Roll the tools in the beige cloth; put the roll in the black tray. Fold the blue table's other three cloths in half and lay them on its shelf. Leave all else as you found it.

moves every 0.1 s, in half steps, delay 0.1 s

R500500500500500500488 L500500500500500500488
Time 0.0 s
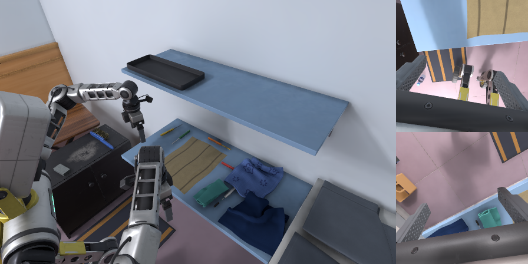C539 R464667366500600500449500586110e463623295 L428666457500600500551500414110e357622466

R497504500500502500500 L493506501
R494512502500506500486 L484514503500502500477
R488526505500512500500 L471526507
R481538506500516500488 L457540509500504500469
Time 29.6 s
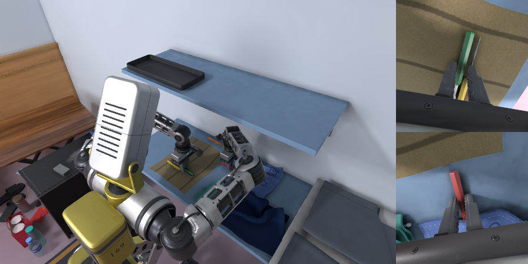C539 R531718453500600501564499577012e536645383 L477716450500600500435500424019e413641476

L508454512501500499500
L512474519
L521484532503500497500
L530488543506500495503
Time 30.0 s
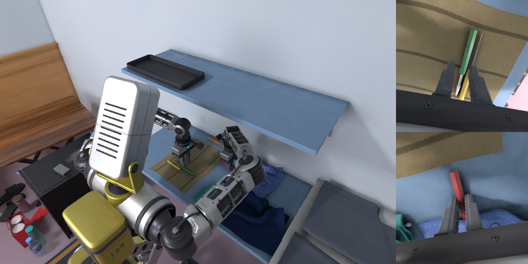C539 R531718453500600501564499577012e536645383 L478707452500600500435500424024e411637475

L537490550507500493500e514494495
L541492555507500493500
L544494559507500493500
L546496561509500492503
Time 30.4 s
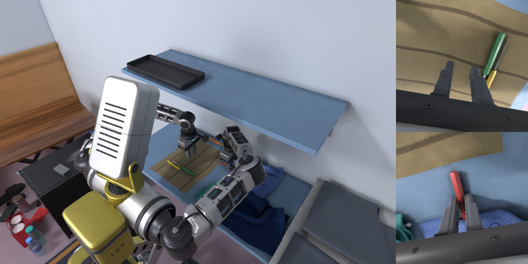C539 R531718453500600501564499577012e536645383 L486704463505600505435507424027e414637474

L544496559509500492500
L543498555509500492500e529504493
L546502555510500494500e532504491
L548506554509500492500e535512491
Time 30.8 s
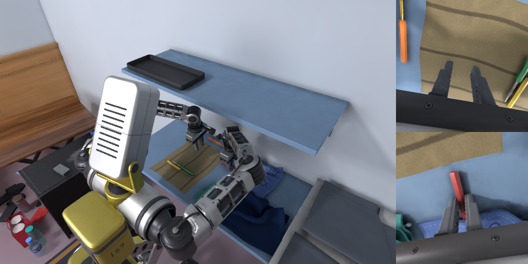C539 R531718453500600501564499577012e536645383 L496704476510599511435515425030e419638473

L550514554509500492500e536518489
L552518556509498492500
L549520553509498492500
L545520545509500492500
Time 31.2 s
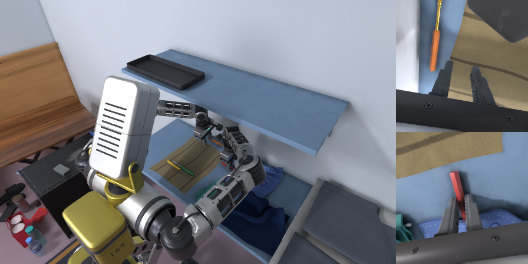C539 R531718453500600501564499577012e536645383 L507706488515597518437523426030e428642471

L535514533
L523510523504500496500
hold
L503502503
